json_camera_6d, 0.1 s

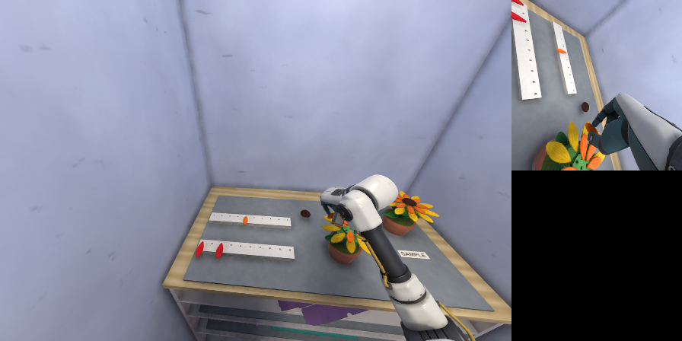R 269 153 606, 27 71 65, -53 -45 72, 4, tips 15 32 124, 16 59 125, 7 44 67, -10 41 59, -22 41 54. Base. Head -10 31. Camera 678, 0 -85 -53
{"arm": {"position": [0.269, 0.153, 0.606], "rotation": [-0.802, 0.540, -0.255, -0.531, -0.450, 0.718], "gripper": 0.004, "thumb": [0.015, 0.032, 0.124], "index": [0.016, 0.059, 0.125], "middle": [0.007, 0.044, 0.067], "ring": [-0.010, 0.041, 0.059], "little": [-0.022, 0.041, 0.054]}, "base": [0.000, 0.000, 0.000], "head": [-0.172, 0.540]}

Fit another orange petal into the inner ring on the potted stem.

{"arm": {"position": [0.296, 0.166, 0.590], "rotation": [-0.892, 0.431, -0.137, -0.359, -0.492, 0.793], "gripper": 0.000, "thumb": [0.016, 0.038, 0.123], "index": [0.016, 0.053, 0.124], "middle": [0.006, 0.044, 0.067], "ring": [-0.010, 0.041, 0.060], "little": [-0.021, 0.040, 0.054]}, "base": [0.000, 0.000, 0.000], "head": [-0.171, 0.540]}
